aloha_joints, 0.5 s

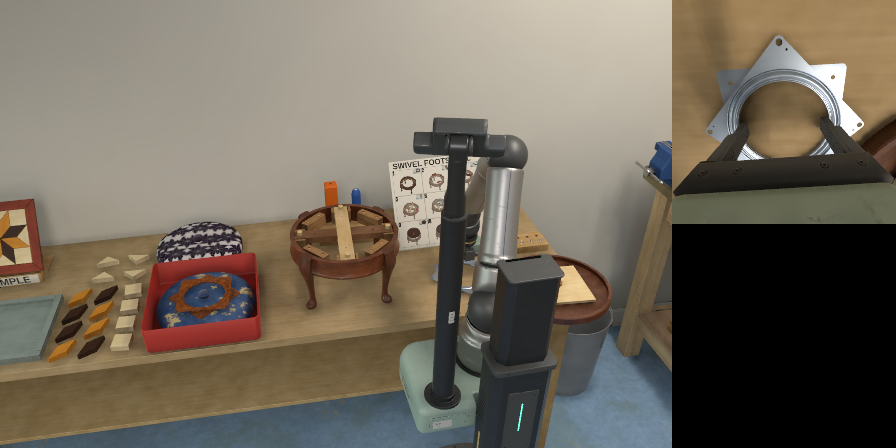R joints 28 25 20 127 -16 31 3, 428 -74 14, -1 0 -100, 2 -100 0, 100. Torso joints 409. Base. Camera -1092 526 1224, 84 -11 -53, -16 -99 -5
[0.490, 0.434, 0.345, 2.217, -0.287, 0.537, 0.053, 0.91, 0.409, 0.000, 0.000, 0.000]

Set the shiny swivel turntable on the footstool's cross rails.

[0.548, 0.295, 0.441, 2.183, -0.196, 0.706, -0.103, 0.97, 0.409, 0.000, 0.000, 0.000]
